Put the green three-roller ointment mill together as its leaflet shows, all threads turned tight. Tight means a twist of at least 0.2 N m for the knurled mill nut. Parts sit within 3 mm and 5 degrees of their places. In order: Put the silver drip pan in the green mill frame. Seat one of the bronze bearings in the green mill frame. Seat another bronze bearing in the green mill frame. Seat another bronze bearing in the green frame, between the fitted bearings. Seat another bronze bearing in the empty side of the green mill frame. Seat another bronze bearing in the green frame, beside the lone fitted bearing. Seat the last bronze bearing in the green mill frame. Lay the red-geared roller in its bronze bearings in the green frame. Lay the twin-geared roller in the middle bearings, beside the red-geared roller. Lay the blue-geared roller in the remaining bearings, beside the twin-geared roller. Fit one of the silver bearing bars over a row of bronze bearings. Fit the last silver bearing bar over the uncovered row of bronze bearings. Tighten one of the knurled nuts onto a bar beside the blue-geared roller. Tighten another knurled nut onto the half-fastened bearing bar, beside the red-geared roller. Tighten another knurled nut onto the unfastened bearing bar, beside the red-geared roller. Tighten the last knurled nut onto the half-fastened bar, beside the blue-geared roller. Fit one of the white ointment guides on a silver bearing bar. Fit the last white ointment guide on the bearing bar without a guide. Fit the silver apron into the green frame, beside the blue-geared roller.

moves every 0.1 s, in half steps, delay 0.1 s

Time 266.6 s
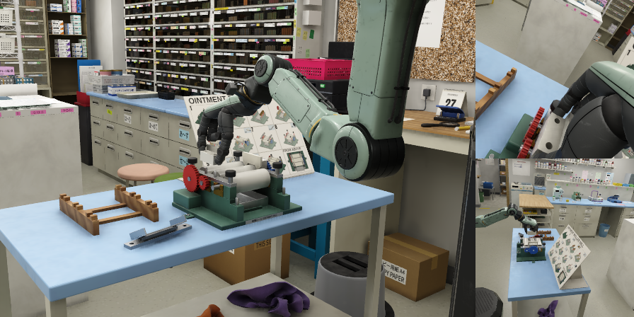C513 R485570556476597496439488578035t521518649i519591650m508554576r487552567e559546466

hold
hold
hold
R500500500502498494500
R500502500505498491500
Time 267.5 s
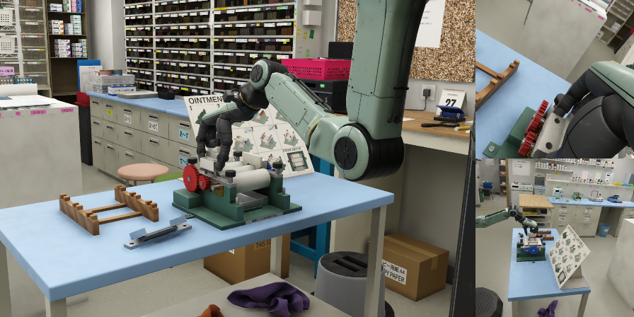C513 R485573556481598497437490577035t521518649i519591650m508554576r487552567e558546466

R502516501
R500514500
R500510500
R500504500502500499500
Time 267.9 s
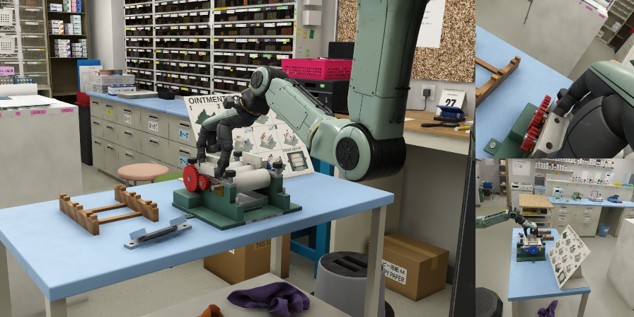C513 R485576556481598497437490577035t520518649i520591650m508554576r487552567e559546465

hold
R500500500500500500500
Rt501520497i502480496
R500502500t500507499i500493499
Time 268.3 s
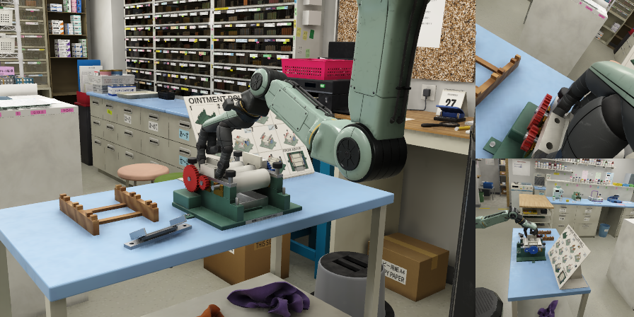C513 R485576556481598498437490577035t520518648i520591650m508554576r487552567e559546465

Rt500499500i500501500
hold
R500498500t500499500i501500500
Ri500501500
